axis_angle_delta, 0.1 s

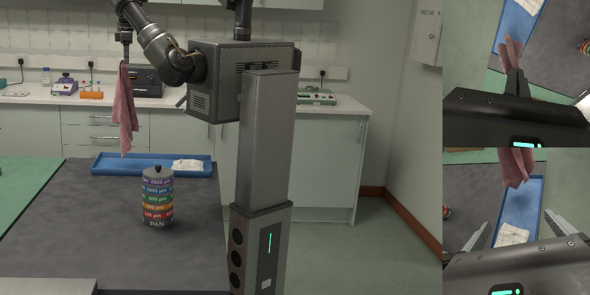R 469 -26 273, 19 72 -67, 97 -25 0, 110. L 529 212 484, 0 1 -100, -91 41 0, 3. Base. Camera -1247 1080 743, 75 -59 -30, -60 -80 5

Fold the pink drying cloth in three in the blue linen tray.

right position: 0.0 0.2 0.0; rotation: -0.89 0.44 -0.04 0.1
left position: 0.1 -0.1 0.3; rotation: -0.95 -0.30 -0.03 0.1; gripper: 0.4
base: 0.0 0.0 0.0
